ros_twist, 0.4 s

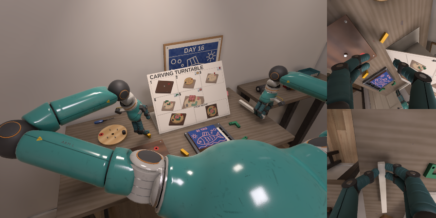R 531 -351 861, 3 1 -100, -35 93 0, 10, tips 0 -13 144, 12 14 146, -12 14 146. L 422 248 950, 29 -30 -91, 91 -23 36, 52, tips 0 35 146, 12 -34 146, -12 -35 147. Base. Camera -184 195 1471, 80 -3 -59, -7 -100 -4

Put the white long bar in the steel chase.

right_twist: {linear: {x: -0.111, y: 0.138, z: 0.096}, angular: {x: 0.21, y: -0.56, z: 0.84}}
right_gripper: {position: 0.000}
right_thumb: {thumb_x: 0.000, thumb_y: 0.000, thumb_z: 0.003}
right_index: {index_x: 0.000, index_y: 0.003, index_z: 0.000}
right_middle: {middle_x: 0.000, middle_y: 0.003, middle_z: 0.003}
left_twist: {linear: {x: 0.000, y: 0.000, z: 0.000}, angular: {x: 0.00, y: 0.00, z: 0.00}}
left_gripper: {position: 0.052}
left_thumb: {thumb_x: 0.000, thumb_y: 0.000, thumb_z: 0.000}
left_index: {index_x: 0.000, index_y: 0.000, index_z: 0.000}
left_middle: {middle_x: 0.000, middle_y: 0.000, middle_z: 0.000}
cmd_vel: {linear: {x: 0.000, y: 0.000}, angular: {z: 0.000}}
